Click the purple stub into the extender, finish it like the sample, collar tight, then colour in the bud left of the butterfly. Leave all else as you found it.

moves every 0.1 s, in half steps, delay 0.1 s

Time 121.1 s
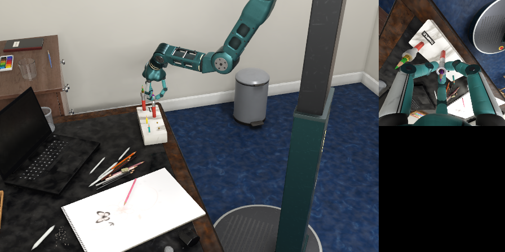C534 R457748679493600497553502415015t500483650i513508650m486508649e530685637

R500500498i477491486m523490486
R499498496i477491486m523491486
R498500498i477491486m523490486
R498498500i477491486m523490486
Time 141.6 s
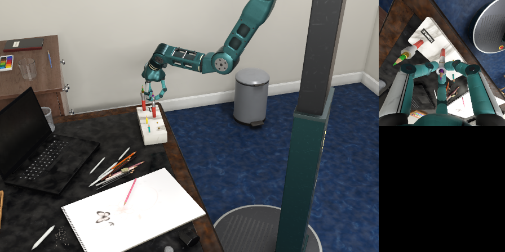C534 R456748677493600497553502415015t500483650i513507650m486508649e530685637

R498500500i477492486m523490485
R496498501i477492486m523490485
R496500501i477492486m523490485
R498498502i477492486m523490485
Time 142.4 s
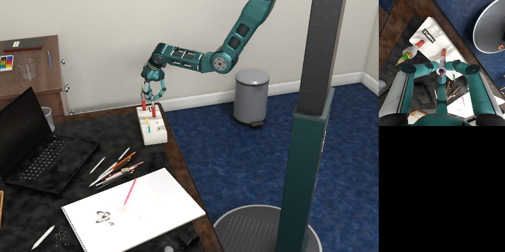C534 R455748678493600497553501415015t500483650i513507650m486508649e529685637

R500502500i477492486m523490485
Ri477492486m523490485
Ri477492486m523490485
Ri477492486m523489485
R502500500502500498500i477492486m523489485
R504494501505500495500i477492486m523489485
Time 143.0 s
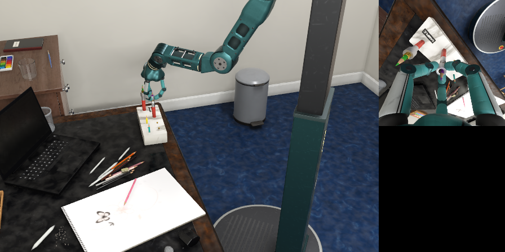C534 R455748678493600497553502415015t500483650i513507650m486508649e529685637

R504492499509500494500i477492486m523489485
R502494498509500494500i477492486m523489485
R502498498507500493500i477492486m523489485
R500498500i477492486m523489485
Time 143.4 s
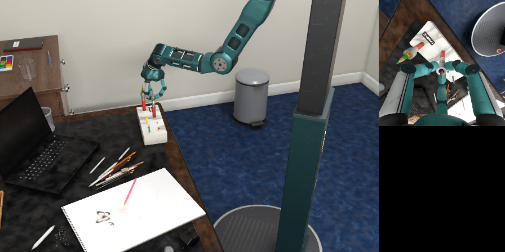C534 R456747678497600503553504415015t500483650i513507650m486508649e528685636

Ri477492486m523489485
Ri477492486m523489485
Ri477492486m523489485
R500500500i477492486m523489485
R500502500500500498500i477492486m523489485
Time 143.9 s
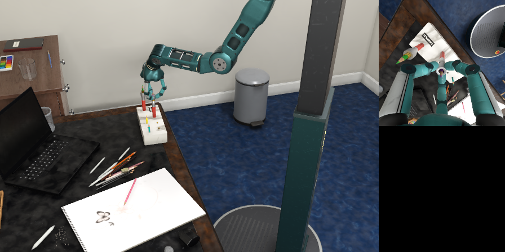C534 R456747678499600504553504415015t500483650i513507650m486508649e528685636

R500504500i477492486m523489485
R500504500i477492486m523489485
R500506500i477492486m523489485
R500508500i477492486m523489485
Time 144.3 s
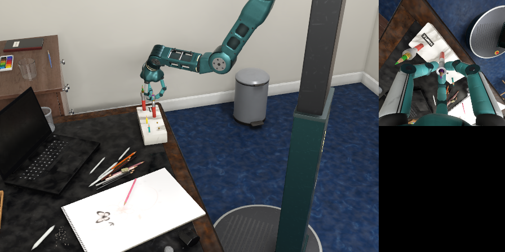C534 R456747678499600505553504415015t500483650i513507650m486508649e527684636

R500506500i477492486m523489485
R500504500i477492486m523489485
Ri477492486m523489485
Ri477492486m523489485
Ri477492486m523489485
Ri477492486m523489485
R502506500i477492486m523489485
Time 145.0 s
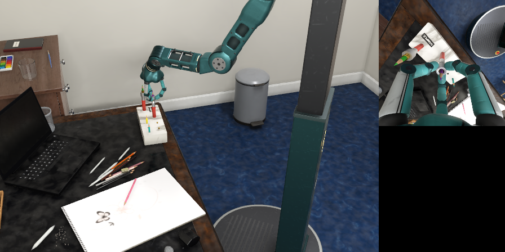C534 R456748678499600505553504415015t500483650i513507650m486508649e527684636

R502508498i477492486m523489485
R502510498i477492486m523489485
Ri477492486m523489485
Ri477492486m523489485
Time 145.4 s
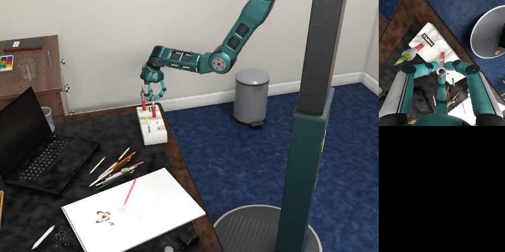C534 R456748678499600505553505415015t500483650i513508650m486508649e527684636

Ri477492486m523489485
Ri477492486m523489485
Ri477492486m523489486
R502508498i477492486m523489486
R502502498i477492486m523489486
R502500500i477492486m523489486
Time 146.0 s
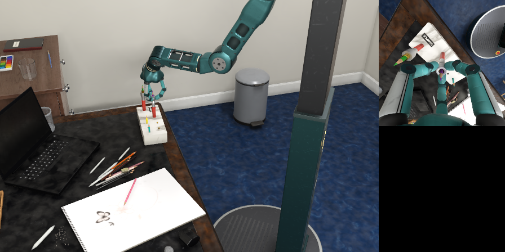C534 R456748678499600505553505415015t500483650i513508650m486508649e527684636

R500500500i477492486m523489485
R500502500i477492486m523489485
Ri477492486m523489485
R500506500i477492486m523489485
R500510500i477492486m523489485
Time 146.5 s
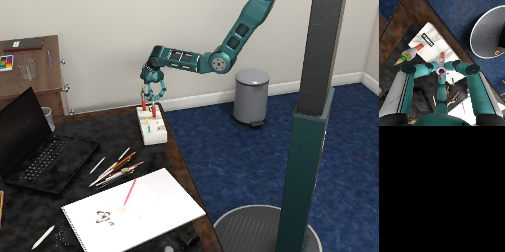C534 R456748678499600505553504415015t500483650i513507650m486508649e527684636

R500510500i477492486m523489485
Ri477492486m523489485
Ri477492486m523489485
R502510498i477492486m523489486
Ri477492486m523489486
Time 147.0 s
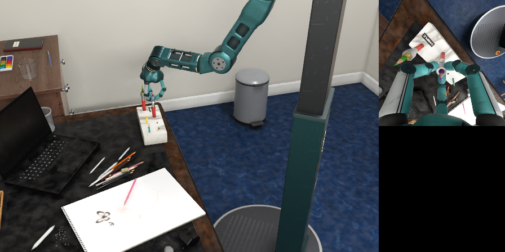C534 R456748678499600505553505415015t500483650i513508650m486508649e527684636

R502508498i477492486m523489486
R502502498i477492486m523489486
R502500500i477492486m523489486
Ri477492486m523489485
R500502500i477492486m523489485
